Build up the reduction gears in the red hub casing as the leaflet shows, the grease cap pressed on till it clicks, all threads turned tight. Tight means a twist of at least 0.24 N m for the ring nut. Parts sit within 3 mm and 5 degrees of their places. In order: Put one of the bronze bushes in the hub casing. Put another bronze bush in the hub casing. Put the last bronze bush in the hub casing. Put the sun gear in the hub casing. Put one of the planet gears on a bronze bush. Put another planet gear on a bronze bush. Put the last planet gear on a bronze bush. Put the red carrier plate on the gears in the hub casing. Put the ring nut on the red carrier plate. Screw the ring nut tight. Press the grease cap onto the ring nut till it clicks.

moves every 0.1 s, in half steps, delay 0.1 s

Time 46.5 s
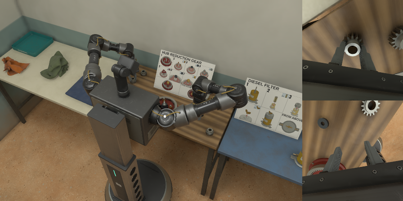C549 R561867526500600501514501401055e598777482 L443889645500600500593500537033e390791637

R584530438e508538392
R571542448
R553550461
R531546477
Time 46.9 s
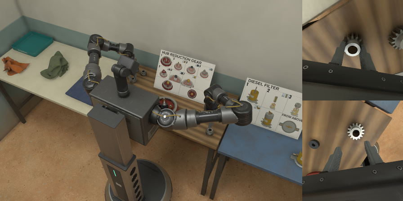C549 R575874516500600500514500401055e600786464 L443889645500600500593500538033e390791637

R511536492
R502520499 L500500500
hold
hold
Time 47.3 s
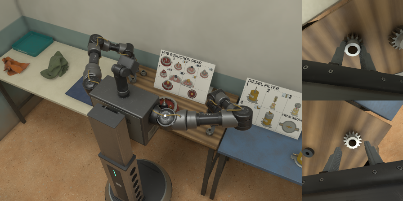C549 R577879515500600500514500401055e600788463 L443889645500600500593500537033e390791637

hold
L500480497
L507462492
L525450474e515464497
L545450450500502500500e535464497
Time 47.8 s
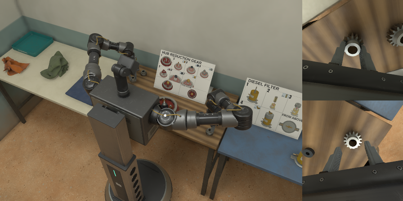C549 R577879515501600500514500401055e600788463 L445884643500600500593500538033e391787637

L561454431500504500500e554468495
L570460423500506500500e565474494
L575464420500508500500e576476491
L577466416500508500500e585476487
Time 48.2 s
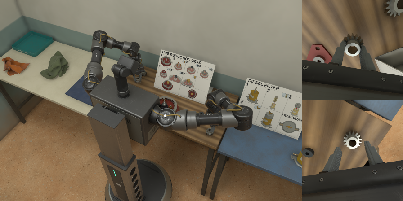C549 R577879515500600500514500401055e600788463 L458876629500600500594500534033e403782636

L574468415500508500500e589480482
L576470414500508500500e586478479
L576472414499508498500e589478472
L576472417499508498500
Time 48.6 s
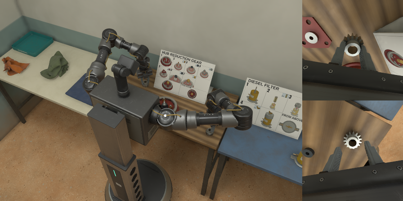C549 R577879515501600500514500401055e600788463 L471871615500600500596500530033e416779633

L577472416499508498500e592468457
L576474417500508500500e595462447
L576478414500508500500e595468443
L576480414500506500500e589480442
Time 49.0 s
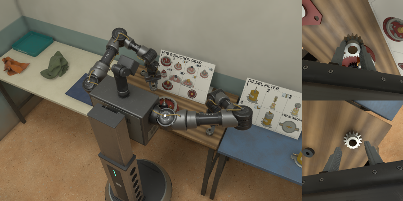C549 R577879515501600500514500401055e600788463 L489865596500600500597500524033e439771622

L572488419500506500500e583494444
L564496428e574504448
L546512448499502498500e554514462
L530526466499502498500e536522478
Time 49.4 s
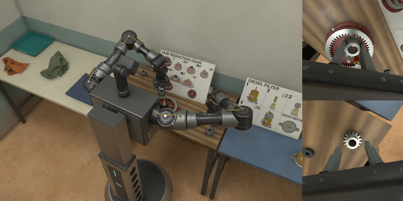C549 R577879515500600500514500401055e600788463 L501865582500600500598500521033e454771612

L512534486e520526493
L504530495e512524499
L500516500e504510499
hold
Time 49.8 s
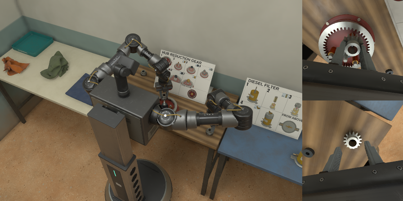C549 R577879515500600500514500401055e600788463 L503870580500600500598500521033e457775611

R499500498
hold
L498498501
hold
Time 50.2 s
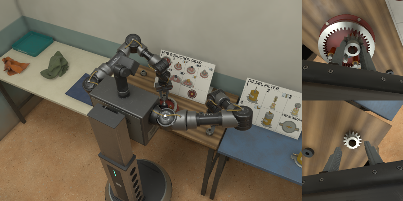C549 R577879515500600500514500401055e600788463 L503871580500600500598500520033e457776611

hold
L500500500498500504500
L501504502498500511500
L502506503497500517500
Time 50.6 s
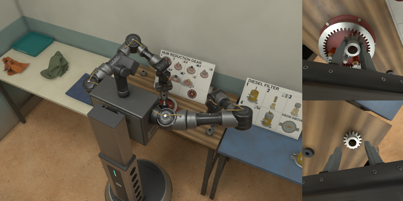C549 R577879515501600500514500401055e600788463 L503871581497600499598503520033e458776611

L505506504496500518500
L504506502498500514500
L501506502
L497506500
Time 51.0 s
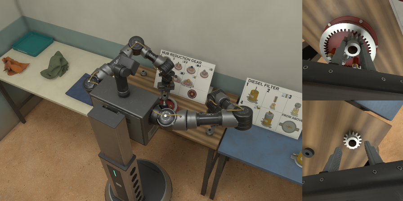C549 R577879515500600500514500401055e600788463 L504873581487599497597513520033e462778607

L492502499500500500500
L489504498499500496500
L493504500503500488500
L496504501503500483500
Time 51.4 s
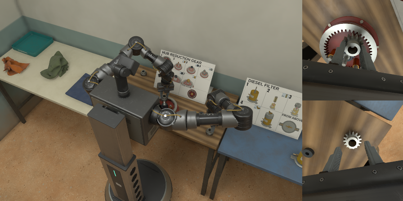C549 R577879515500600500514500401055e600789463 L503874581492600498598509520033e460778609

L497502500503500483500
L497504500503500488500
L500506500
L500510500
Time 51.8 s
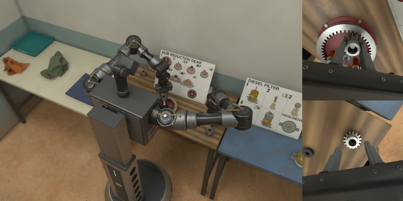C549 R577879515501600500514500401055e600788463 L503875581500600500598500521033e457779612

L500510500
L500510500
L500510500
L500510500
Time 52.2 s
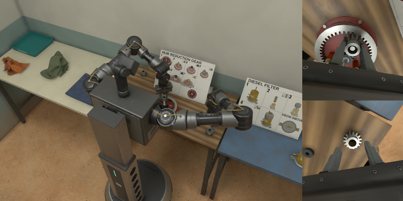C549 R577879515500600500514500401055e600788463 L503878581500600500598500521033e458781612

L500510500
L500510500
L499510498
L497510500
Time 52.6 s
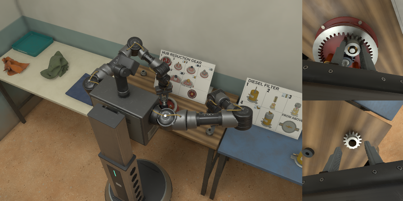C549 R577879515500600500514500401055e600788463 L503880581500600500598500520033e459783612

L498510501
L500510500500500500511
L500506500
hold
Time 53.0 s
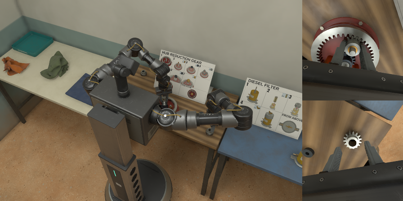C549 R577879515501600500514500401055e600788463 L503882581500600500598500520037e459784612

hold
hold
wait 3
R500512500 L498480501
R498526501 L495458506
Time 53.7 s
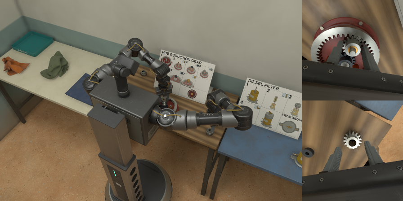C549 R577879515500600500514500401055e600788463 L503882581500600500598500520044e459784612

R498538501 L479444525
R498542501500498500490 L462444546500498500510e445448530
R498534501 L445458570
R498524501500500500500 L434476583498496501500
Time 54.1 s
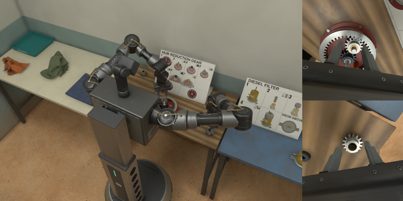C549 R577886515500600500514500401055e600792465 L499873585500600500598500521044e453777615

R498512501 L430492591498496501500
L434500593500496500500
R500500500 L440502597500496500500
R500500500500500500460 L444504599500496500500e422498533
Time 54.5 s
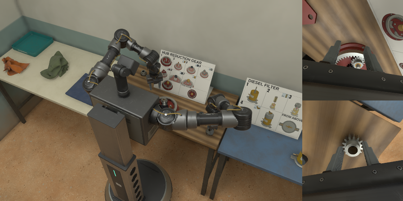C549 R577889515500600500514500401045e601793466 L485870605500600500597500524054e432774627

R500500500500500500460 L450504604500496500500
R500500500500500500467 L455504605500496500500
L461504608501496502500
L465504608501496502500
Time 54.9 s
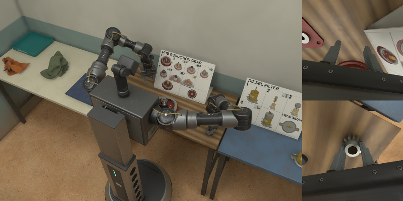C549 R577889515500600500514500401033e601793466 L476871622500600499597500526054e421775631

L468502608500496500500
L471504609502496499500
L472508610502496499500
L473514609501496502500e504512502
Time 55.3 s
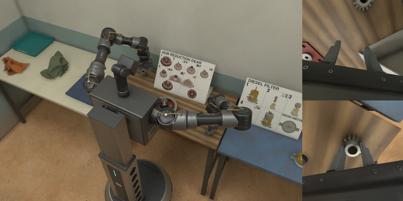C549 R577889515500600500514500401033e601793466 L469871644500600499596500529054e414777633

L478522595501496502500e511522502
L484528576e509540506
L489534546e505540506
L494532522
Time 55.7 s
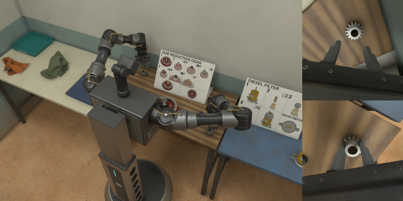C549 R577889515500600500514500401033e601793466 L465875663500600499595501531054e415782634

L499520506
L502508499502500499500
L502500499
hold
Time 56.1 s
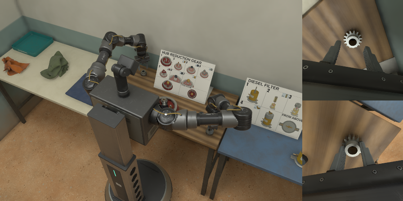C549 R577889515500600500514500401033e601793466 L464879665500600500595500531054e416785635

hold
R496480501
R489460506
R462448523
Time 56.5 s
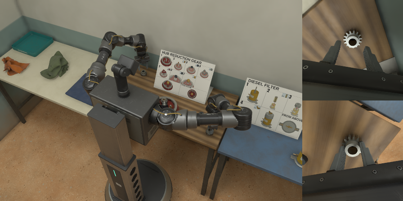C549 R576887515500600500514500401033e600792466 L464880665500600500595500531054e416785635

R434450539e497458577
R412456552500496500500e493452609
R401460558e483452629
R395464560500496500500e472456645
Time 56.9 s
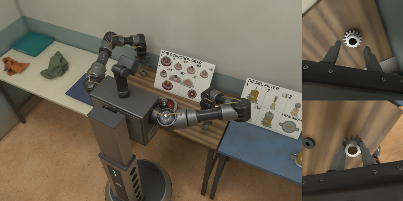C549 R566879521501600500515500401033e600785478 L464879665500600500595500531054e416785635

R397468559500496500500e456452649
R395470560500496503500e429416649
R393472561500496503500e405400647
R397470559500496500500e396418631
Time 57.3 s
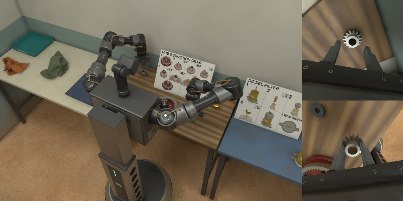C549 R543872534500600500518500402033e586769515 L464880665500600500595500531054e416785635

R395472560500496500500e401446615
R395474560501496502500e404464598
R395476560501496502500e404470588
R395478560500496500500e399474579
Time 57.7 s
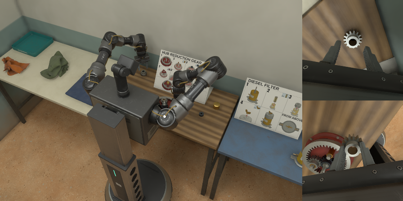C549 R522867546501600500521500402033e566760536 L464880665500600500595500531054e416785635

R395480563500496500500e401482571
R395486560500496500500e406490562
R406494554501496502500e415500553
R430510539e435512543
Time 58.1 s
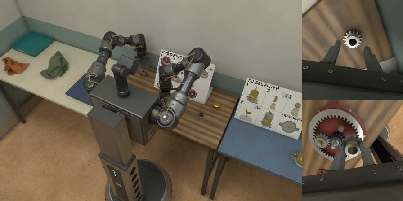C549 R504864556501600499523499403033e551758546 L464880665500600500595500531054e416785635

R456526525e458524534
R479534513
R494530505
R500518500 L500498500
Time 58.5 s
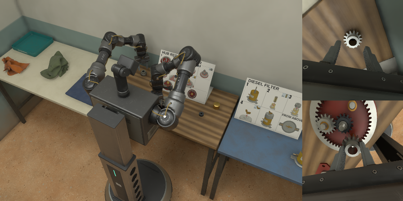C549 R493869562500600500524500403033e541762554 L464880665500600500595500531054e416785635

hold
hold
hold
hold
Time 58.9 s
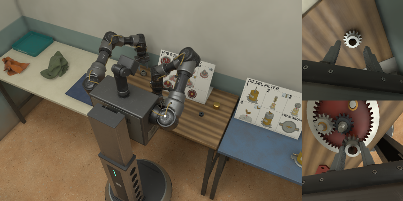C549 R493871562500600500524500403033e541764555 L464879665500600500595500531054e416785635

R501498502499500498500
R501502502492500499500
R501504502485500496500
R500506503479500495500
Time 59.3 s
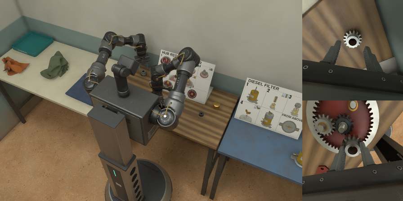C549 R493872563501600495524495403033e540765556 L464879665500600500595500531054e416785635

R500506503484500495500
R498508501
R500506497
R502502493
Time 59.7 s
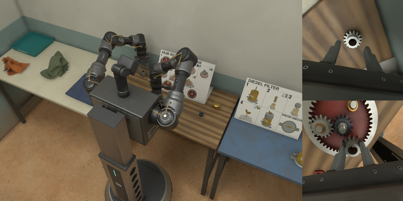C549 R493873563504599487524487404033e538766557 L464879666500600500595500531054e416785635

R503502490504500502500
R502504493512500503500
R502504496516500505500
R500504497517500503500
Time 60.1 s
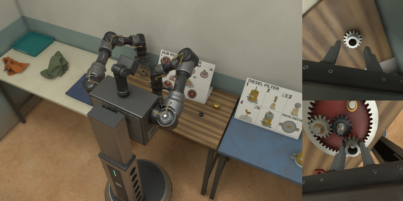C549 R493874562501600495524494403033e540767556 L464880666500600500595500531054e416785635

R500504497511500502500
R499506498506500501500
R500508500
R500510500
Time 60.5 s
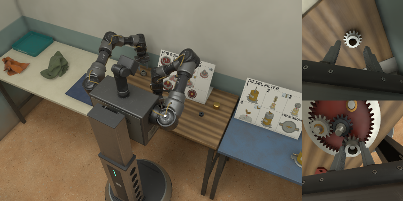C549 R493875562500600500524500403033e541768556 L464879665500600500595500531054e416785635

R500510500
R500510500
R500510500
R500510500
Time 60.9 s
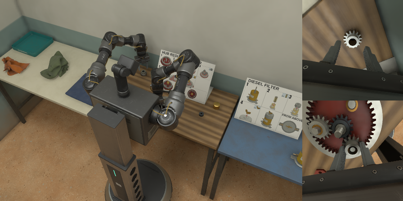C549 R493878562500600500524500403033e541770557 L464879665500600500595500531054e416785635

R500512500
R502512499
R502510499
R499508498e495504504
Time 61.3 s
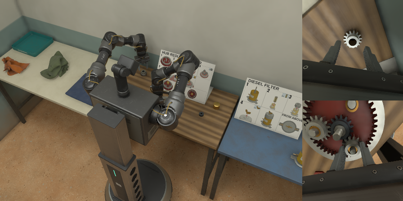C549 R493881562500600500524500403033e541773558 L464879665500600500595500531054e416785635

R500508500500500500511e492502503
R500506500
hold
hold
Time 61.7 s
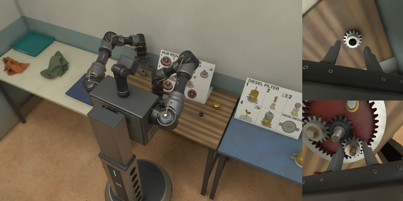C549 R493882562500600500524500403044e541773559 L464879665500600500595500531054e416785635

hold
hold
R499476498 L500512500
R502454499 L500526500
R509434498 L499538498
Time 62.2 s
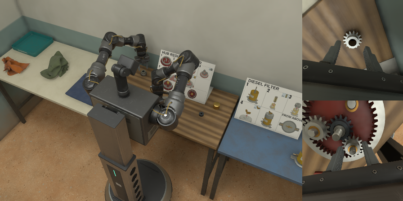C549 R493878562500600500524500403044e541769557 L464882666500600500595500531054e416787635

R520430497500496500500 L499540498500500500490
R552440494500486500500 L502534499
R583462488500476500510 L502524499
R602484487500468500500e585482437 L503512500
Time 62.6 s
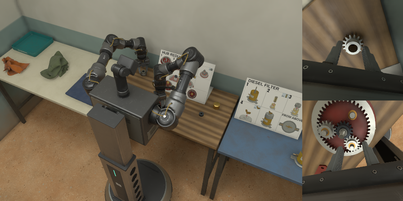C549 R502866561500600500532500405044e551760548 L464889665500600500595500531044e417792635

R609498487500462500500e584494436
R611506488499460498500 L500502500
R608510488499460498500 L497500500500500500460
R608514488500460500500 L497500500500500500460
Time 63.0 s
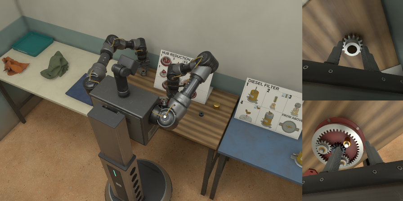C549 R524867559500600500556500417054e567760535 L464889665500600500595500531033e417792635

R608518488500458500500 L500500500500500500467
R609522487500458500500e573538427
R607522486499460498500e567542429
R607524486502460499500e561548428
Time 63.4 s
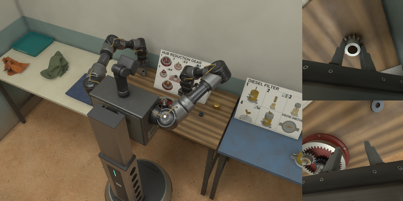C549 R545871557500600500576500435054e582767521 L464889665500600500595500531033e417792635

R605528487502460499500e553552434
R596534489500468500500e545552442
R580540491499476498500e535558457
R552538494
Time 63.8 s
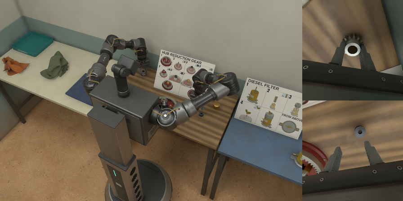C549 R564877554500600500589500454054e592778509 L464889665500600500595500531033e417792635

R525534497
R507520500502498499500
hold
hold
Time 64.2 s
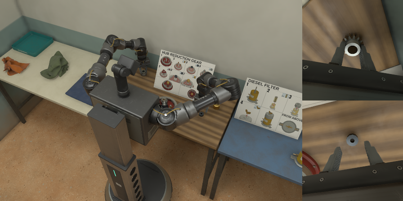C549 R568882554500600500590500456054e593782508 L464889665500600500595500531033e417792635

hold
L500480497
L503460490
L509448466500498500500
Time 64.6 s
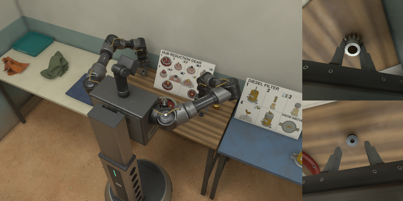C549 R568882554500600500590500456054e593782508 L464888665500600500595500531033e417792635

L520448436500496500500
L525456409500492500500
L531462397500490500500e499472496
L532470395500486500500e508476494
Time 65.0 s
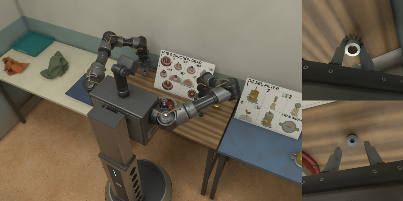C549 R568882554500600500590500456054e593782508 L469878649500600500594500535033e414784635

L533474393498486501500e521480492
L534476391498486501500e532484489
L535476390498486501500e538486487
L537476391500484500500e547484483
